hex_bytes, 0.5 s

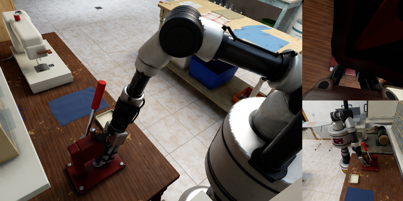R -116 737 428, -32 91 -25, -61 0 79, 23. Camera 785, 7 69 72, 99 -10 0

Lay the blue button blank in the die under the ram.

7FE8017C6800800800A70
